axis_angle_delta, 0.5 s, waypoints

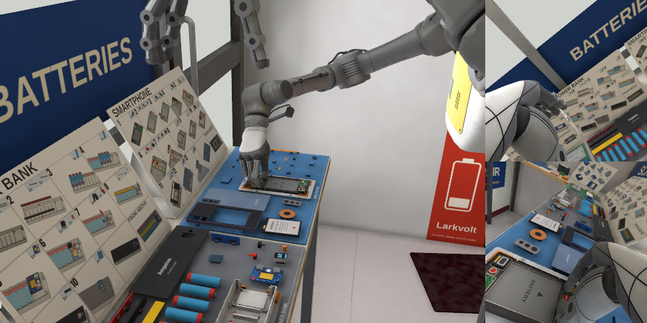R 554 -51 879, -17 5 -98, 10 99 3, 6, tips 17 35 122, 18 67 124, 6 47 80, -10 43 71. L 483 506 1346, 0 0 -100, -100 0 0, 104, tips 9 10 133, 25 -112 135, 6 -113 135, -11 -113 131. Base. Camera 299 1016 1464, 25 -87 -43, -96 -27 -1

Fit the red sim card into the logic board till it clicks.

right position: 1.0 -0.1 1.6; gripper: 0.6; thumb: 0.0 0.0 0.0; index: 0.0 -0.1 0.0; middle: 0.0 0.0 0.0; ring: 0.0 0.0 -0.1
left position: 0.0 0.0 0.0
base: 0.0 0.0 0.0
